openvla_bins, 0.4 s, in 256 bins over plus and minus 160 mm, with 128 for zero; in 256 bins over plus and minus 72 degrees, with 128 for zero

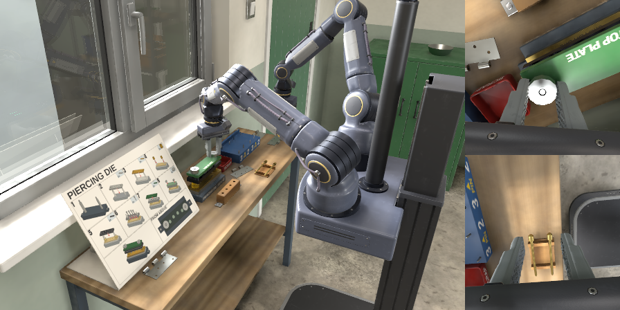R 195 -128 1735, -1 89 46, 89 22 -40, 40. L -71 -10 1608, -1 89 46, -86 23 -46, 29. Base. Camera 862, 1 -89 -46

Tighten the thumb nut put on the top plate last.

128 128 128 128 128 128 93 128 128 128 128 113 120 97 128 128 128
